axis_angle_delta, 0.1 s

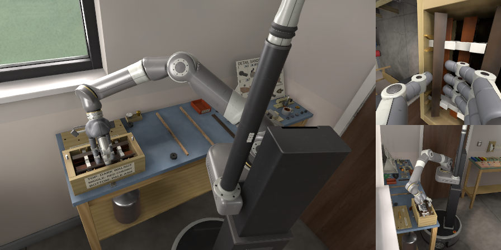R 197 584 96, -51 -20 -84, 77 33 -55, 23, tips 0 -25 176, 30 22 178, 0 22 178, -30 22 178. Base. Camera -500 416 866, 75 -17 -63, -13 -99 11

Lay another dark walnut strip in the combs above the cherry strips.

position: 0.1 0.0 0.5; rotation: 0.59 -0.79 0.15 0.1; gripper: 2.7; thumb: 0.0 -0.1 0.0; index: 0.0 0.2 0.0; middle: 0.0 0.2 0.0; ring: 0.0 0.2 0.0
base: 0.0 0.0 0.0
